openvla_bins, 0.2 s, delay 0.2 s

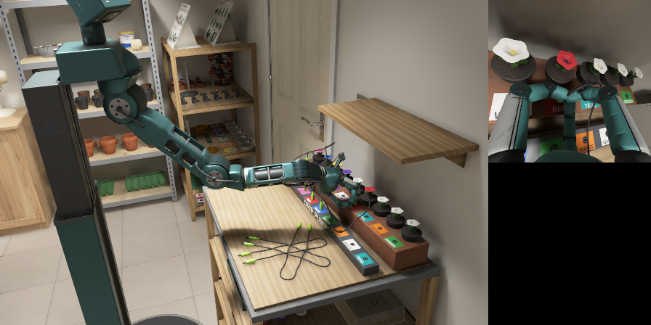R 381 119 1323, 85 52 12, -13 42 -90, 0, tips 0 -11 135, 1 1 135, -9 5 135. Base. Camera 808, -5 -90 -43

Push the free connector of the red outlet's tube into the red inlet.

128 128 128 128 128 128 0 128 128 128 128 128 128 128 128 128 128 128 128
